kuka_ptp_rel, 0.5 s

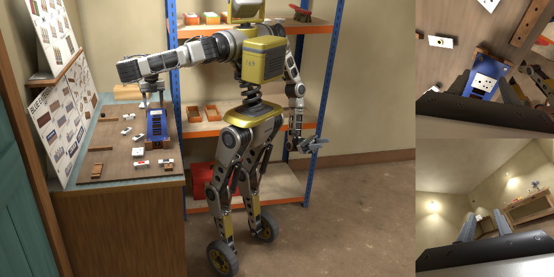R joints -21 21 -79 39 96 -102 28, -292 -202 780, -84 22 49, 12 97 -22, 40. L joints 66 71 -81 123 -104 83 -152, 346 283 925, 0 0 -100, -41 -91 0, 65. Torso joints 465. Base. Camera -864 1091 1504, 64 -61 -47, -70 -72 -1

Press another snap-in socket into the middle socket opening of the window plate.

R: PTP_REL {A1 0.09, A2 -0.34, A3 -0.04, A4 -0.70, A5 -0.07, A6 -0.02, A7 -0.36}
L: PTP_REL {A1 1.70, A2 -17.69, A3 2.81, A4 -23.20, A5 -0.24, A6 2.96, A7 35.44}
L: GRIP(71.7)
SET_torso({t1 0.9})
